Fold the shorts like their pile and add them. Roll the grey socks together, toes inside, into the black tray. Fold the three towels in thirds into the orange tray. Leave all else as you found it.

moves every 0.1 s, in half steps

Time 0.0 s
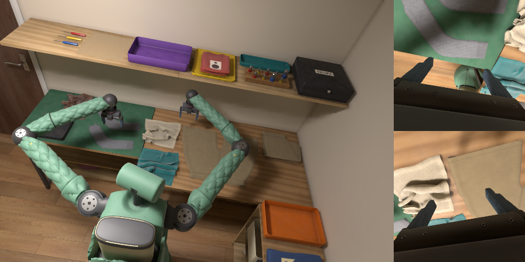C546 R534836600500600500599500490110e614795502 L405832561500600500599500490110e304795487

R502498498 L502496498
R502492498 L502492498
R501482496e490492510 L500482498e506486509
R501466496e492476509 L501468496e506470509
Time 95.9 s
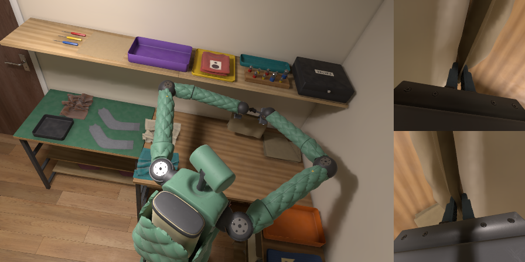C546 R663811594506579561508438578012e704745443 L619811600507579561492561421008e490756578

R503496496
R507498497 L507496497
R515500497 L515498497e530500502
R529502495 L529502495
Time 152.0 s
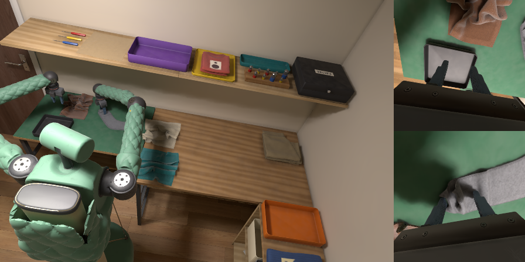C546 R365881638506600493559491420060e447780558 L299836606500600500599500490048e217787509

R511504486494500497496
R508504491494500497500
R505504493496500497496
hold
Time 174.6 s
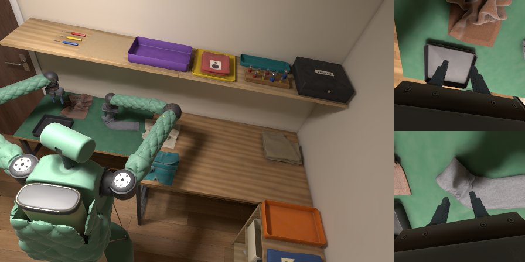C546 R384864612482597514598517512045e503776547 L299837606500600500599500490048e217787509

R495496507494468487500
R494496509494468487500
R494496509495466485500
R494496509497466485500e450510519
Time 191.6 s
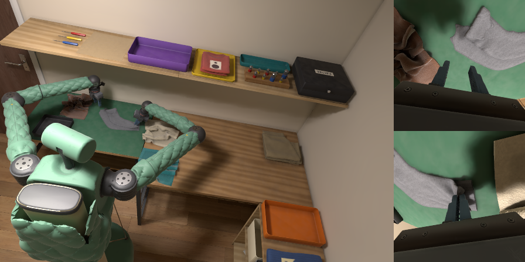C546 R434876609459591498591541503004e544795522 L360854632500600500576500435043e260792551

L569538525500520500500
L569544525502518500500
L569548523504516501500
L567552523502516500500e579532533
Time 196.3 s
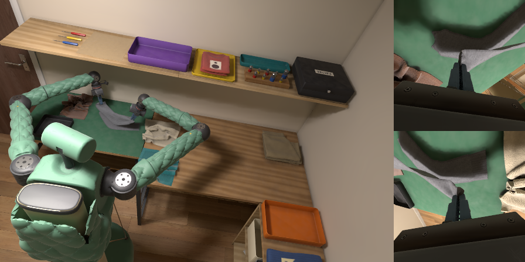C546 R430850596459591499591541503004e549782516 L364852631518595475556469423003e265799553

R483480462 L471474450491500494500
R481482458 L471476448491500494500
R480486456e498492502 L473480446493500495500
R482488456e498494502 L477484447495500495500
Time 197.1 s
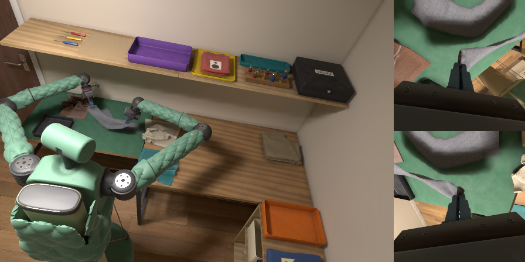C546 R423846582459591498591541503004e551780514 L355846612523592468554460426003e250800543

hold
L500498498
hold
hold
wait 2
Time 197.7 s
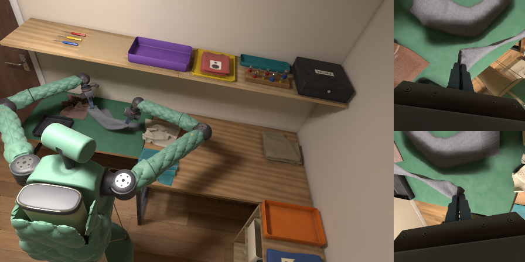C546 R423846581459591498591541503004e551780514 L355846612524591467554459426003e249800543

hold
R498498498
hold
L498496498
hold
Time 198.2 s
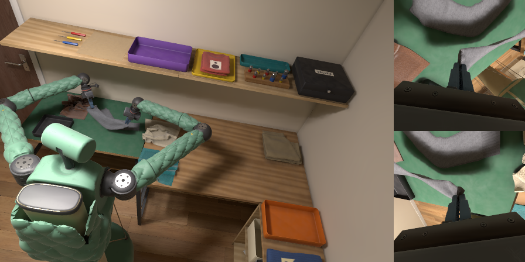C546 R423846581459591498591541503004e551780514 L355846612524591467554459426003e249800543

hold
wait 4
R502502500 L502502500
R501510504 L504510503e518502514
R504522511 L506522509498500500500
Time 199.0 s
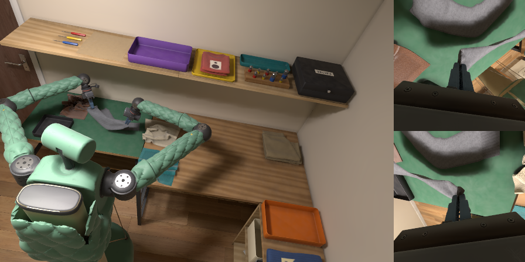C546 R423848582459591498591541503004e550781514 L355848613524591467554459426003e249800543

R507532516e489520516 L507528518
R510538522e489518516 L510538524498500498500
R512542525502500500500 L511542527496500497500
R513542527 L513544527496500497500
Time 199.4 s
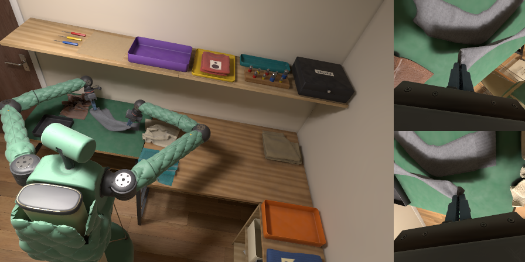C546 R425857588459591499591541503004e549784516 L357857619526590464553456428003e254803546

R514538531 L516536532498500498500
R516538534 L516536534498500498500
R516534534 L518534534498500498500
R518534536 L518534536498500498500
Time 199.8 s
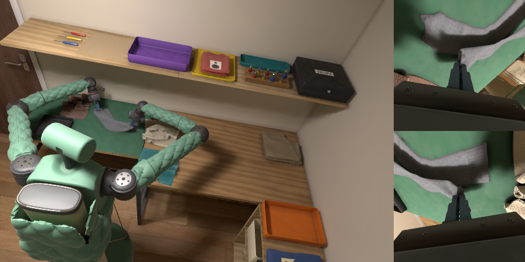C546 R429866595459591498591541503004e548790518 L361865627527589463552454428003e261808551

R517534538e482522519 L518536536
R518534536 L518536536498500500500
R518532536 L518534536e560520526
R516530532 L516528534
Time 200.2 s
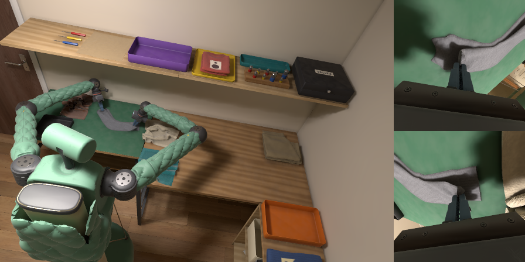C546 R432874604459591498591541503004e546793520 L365874635528588461552453429003e271813555

R513526527 L513524527502500500500
R509518518 L509518518
R504508511 L504508511
hold
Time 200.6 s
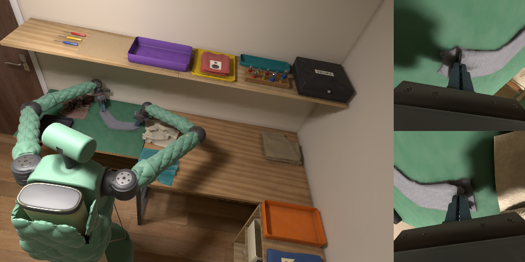C546 R434878608459591499591541503004e545796522 L367878639527588462552453429003e276814557

L500498500
R500496498
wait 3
L498496498
R498496500
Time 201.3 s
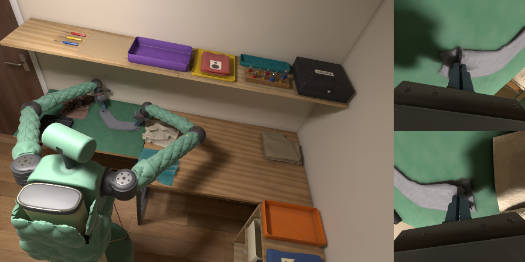C546 R434878608459591499591541503004e544796522 L367878639527588462552453429003e277814558

hold
R498496498
hold
hold
L498496498502500500532
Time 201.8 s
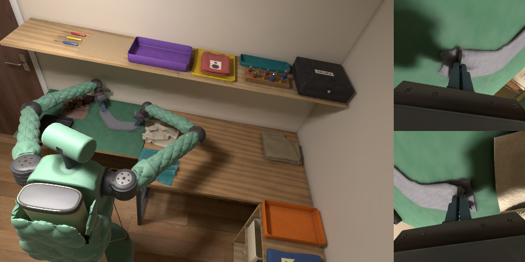C546 R434878608459591499591541503004e544796522 L367878639527588462552453429003e277814558

hold
L498496498504500503500
L498496498505500505500
L498494498507500505500
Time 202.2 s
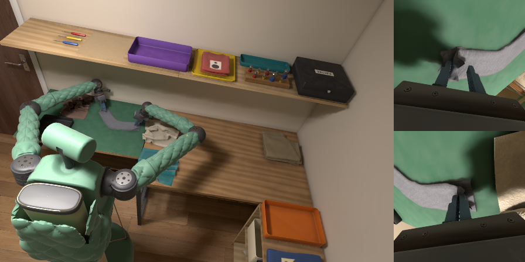C546 R434878608459591499591541503004e544796522 L366877639525590465553457427035e276813557

L500494500509500506500
L500494500509500506500
L498496500509500506500
L498496500509500506500
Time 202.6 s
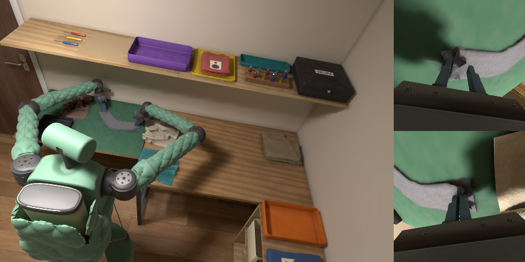C546 R434878608459591499591541503004e544796522 L366877639521593471555464425035e275812557

L498496500509500506500
L498496500509500506500
L496498499509500508500
L496498499509500508500
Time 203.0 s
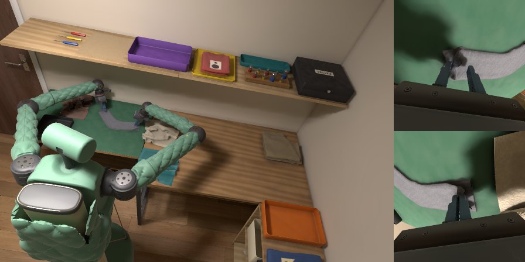C546 R434878608459591499591541503004e544796522 L366877640516596477557472422035e274810557

L498500502509500506500
L498500502509500506500e515496507
L498500502509500506500
L498498502509500506500
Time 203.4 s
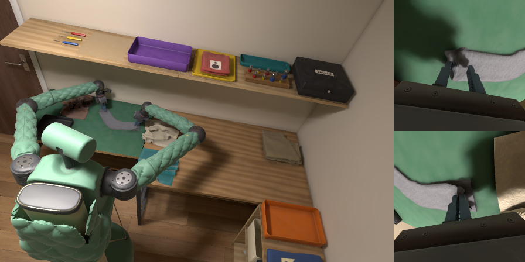C546 R434878608459591499591541503004e544796522 L366878641512598484558480421035e273807557

L496502501509500506500
L496500501509500506500
L496500501507500507500
L498500502507500507500
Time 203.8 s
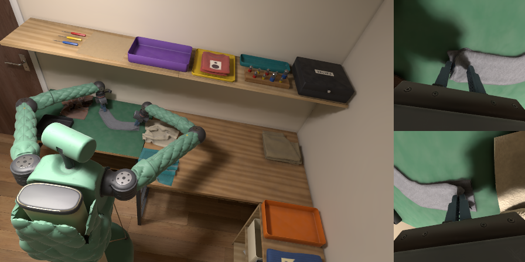C546 R434878608459591499591541503004e544796522 L365878641507599490558488420035e272806557

L498502502509500506500
L495500503507500503500
L490500508507500505500
L485500517505500505500
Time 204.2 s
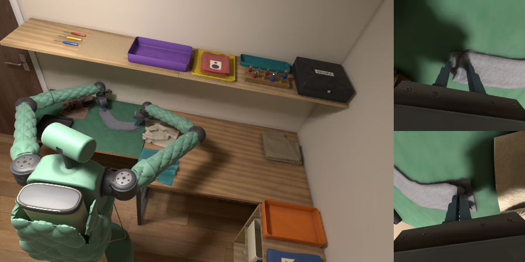C546 R434878608459591499591541503004e544796522 L363879643503600495559494419035e272805557

L479500527506500503500
L476498532506500503500
L476498530506500503500
L479496525e522502510
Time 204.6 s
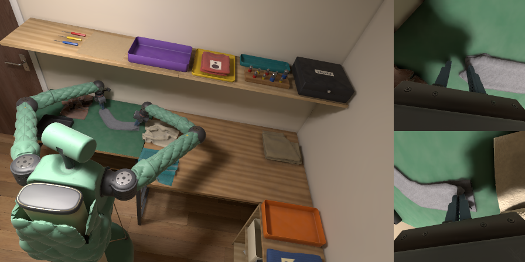C546 R434878608459591499591541503004e544796522 L359880650501600499559498419035e273805557

L485496515504500503500
L492488509
L495482503
L498472502
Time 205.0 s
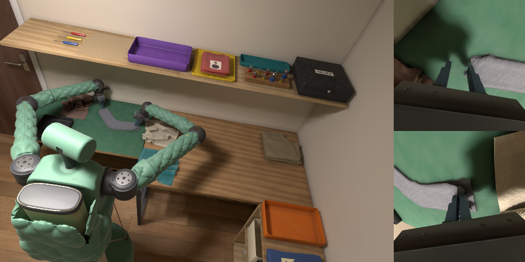C546 R434878608459591499591541503004e544796522 L357878652500600500559500419035e274803557

L498466500
L498462500
L498464500
L498472498
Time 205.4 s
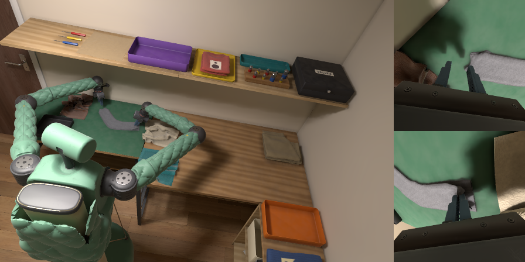C546 R434878608459591499591541503004e544796522 L357870652500600500559500419035e273801557

L498482498
L500490498
hold
hold
hold
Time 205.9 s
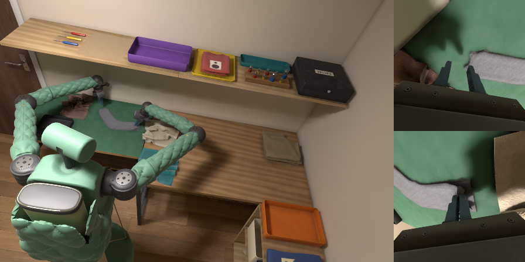C546 R434878608459591499591541503004e544796522 L357869652500600500559500419035e273800557

R500498498501500496524 L499496496500496498500
R502498498500500490500 L499492494501492496500
R504498499501500482500 L500488490503486493500e502504502
R508498500500500476500 L503486484504478491500
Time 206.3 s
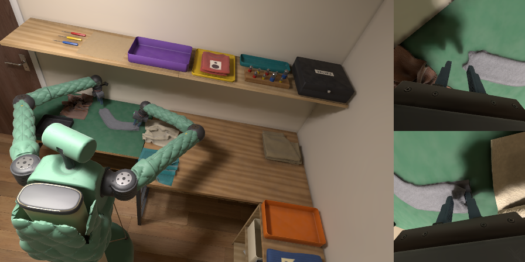C546 R435878608468595499595532503028e543793523 L357868651504600501565499424035e271799556

R513498498500500469500e457468537 L506484481505472487500
R516500499500500465500 L504480480505468485500
R520500500502500466500 L504482480505468485500
R523500498502500470500 L504482480505468485500
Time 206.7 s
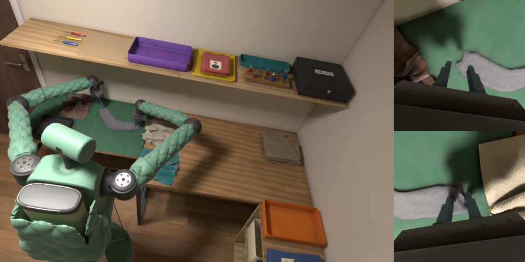C546 R439879608491600500600509503028e536785528 L358865647513599507581493441035e264800552

R520494500502500480500 L506482481505468485500
R516490499500498488500 L506482481505468485500
R506482499501496494500 L508482481505468485500
R495476503500492498500 L503482482503466484500e480508486
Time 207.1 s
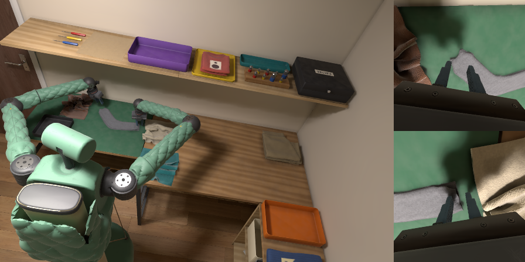C546 R442877609499600500600500505028e534781530 L359862644521597514590486460035e256801548

R484462507500484500500 L506482481501468482500e484508489
R476450510500478500500 L506482481500470480500
R469452513500472500500e465490524 L506484479498472479500
R465460514500468500500e460490527 L504484480496470479500
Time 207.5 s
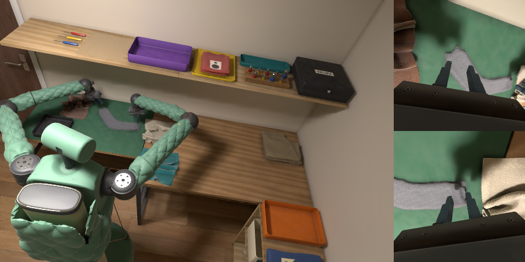C546 R436867612500600500597500523028e530777532 L360858640532593520594471484035e250802543

R463470513500466500500 L506484481496470479500
R463474513500466500500 L506484481498470479500
R465480514500466500500 L506484481498472479500
R465484512500466500500 L506484479498472479500
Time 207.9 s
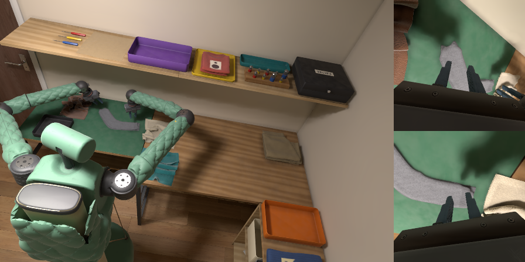C546 R427863615500600499588500548028e524776536 L361856636541587527590456507035e244805539

R467488512502470500500 L505486483497474481500
R471490511502476500500 L507486485499478486500
R480494507500482500500e470508519 L504490489500484490500
R489496502500488500500e477506514 L501494492499490494500
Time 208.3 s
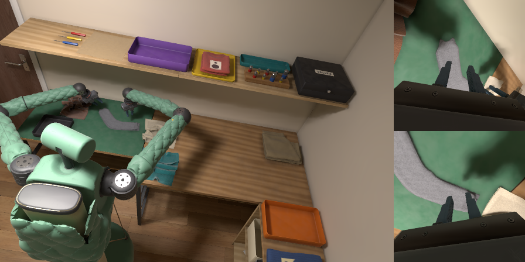C546 R422861617500600500578500562028e519776539 L361854633545583532583448520035e240806535

L503496494e509502508
R500498498
hold
hold
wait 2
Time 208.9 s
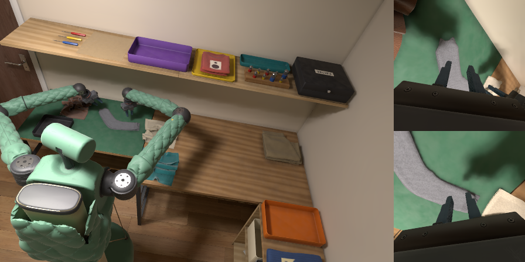C546 R421861617500600500578500563028e518776540 L362854633545583532582447521035e239806534

R503498496 L503496496
R505498497 L505496497
hold
hold
hold
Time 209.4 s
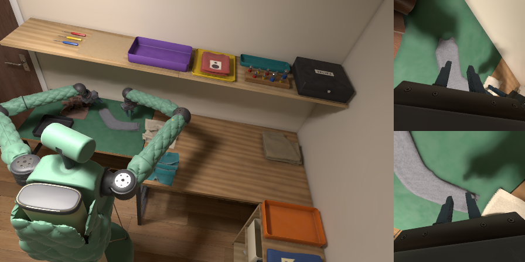C546 R422862617500600500578500563028e518776540 L362854633545583532582447521035e239806535

L502496498
R505496497 L506496499 B500499502
R509496498500502500500 L510496500500502500500 B500498504
R513498498 L514496503 B499497506
R515498497500504500500 L516498503500504500500 B499496507
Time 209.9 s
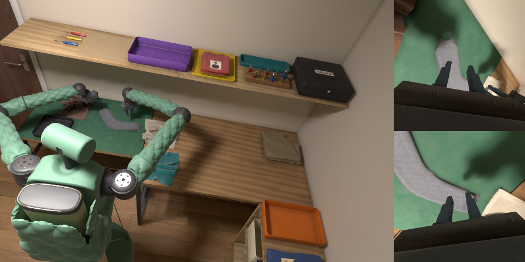C546 R421861617500600500578500563028e518776540 L362853633545583532582447521035e240806534

R519496495 L520496504 B499496509
R523496498502504500500 L524496504500504500500 B498495510
R523498496500506500500 L525498507500506500500 B498494512
R525496495500506500500 L529498507502506500500 B498493514
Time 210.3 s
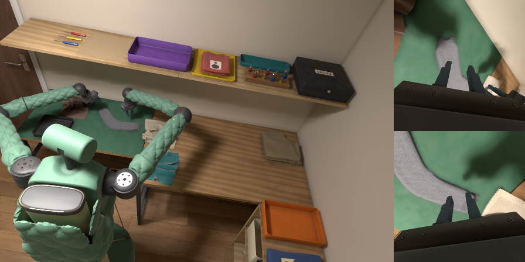C546 R422862617500600500578500563028e520776542 L362854633546583532582447521035e242807532

R529496497500506500500e507506497 L533496508502506500500 B498492515
R531498496500506500500e509504496 L535496509500506500500 B498491516
R534498494500506500500 L539496511500506500500 B498490518
R536498494500508500500 L541498512500508500500 B498490519
